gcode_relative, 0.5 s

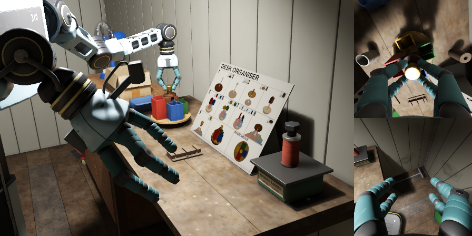R 471 -357 330, 68 10 -73, 15 -99 0, 69, tips 19 -42 131, 19 43 131, -19 42 131, -19 -42 131. L 335 671 165, 0 0 -100, 99 16 0, 17, tips 19 16 131, 19 -17 131, -19 -18 131, -19 17 131. Base. Camera 559 -804 567, -13 93 -34, 99 11 -5

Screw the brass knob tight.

T1 G91 G1 X0.0 Y0.0 Z0.0 A0.0 B0.0 C0.0 S69.1
T2 G91 G1 X-0.1 Y-0.7 Z-0.3 A-0.1 B0.1 C-35.5 S2.6
T2 M100 (thumb) 0.1 -6.9 -2.6
T2 M100 (index) 0.0 6.6 -2.7
T2 M100 (middle) 0.0 7.8 -2.7
T2 M100 (ring) 0.0 -8.2 -2.8
